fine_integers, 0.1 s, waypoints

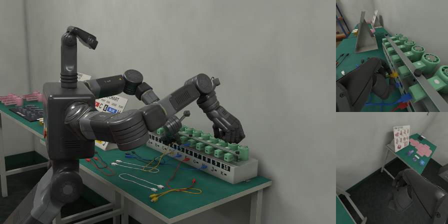R 472 -430 323, 14 25 -96, 65 -75 -10, 11, tips 17 29 107, 17 66 108, 6 43 74, -10 40 65, -21 39 60. L 547 238 97, 52 22 -82, 29 -95 -7, 0, tips 17 -38 105, 18 -61 107, 6 -45 63, -10 -43 56, -22 -42 51. Base. Camera -180 -1666 776, 32 91 -25, 94 -33 1
47248,-42991,32330,-27547,-10042,-3316,1074,1714,2869,10650,1737,6558,10788,598,4328,7390,-958,4017,6543,-2091,3885,5964,54663,23820,9685,-28348,-3929,-8637,0,1706,-3836,10504,1796,-6124,10702,642,-4480,6328,-989,-4308,5613,-2174,-4199,5133,0,0,0

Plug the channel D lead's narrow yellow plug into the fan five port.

47291,-42917,32343,-27600,-9915,-3301,1078,1724,2853,10595,1716,6527,10776,586,4367,7364,-962,4020,6498,-2063,3881,5957,55025,23949,9711,-28328,-4060,-8778,0,1944,-5104,9787,2007,-4827,10063,646,-4456,6311,-995,-4315,5550,-2134,-4122,5121,-51,24,-7
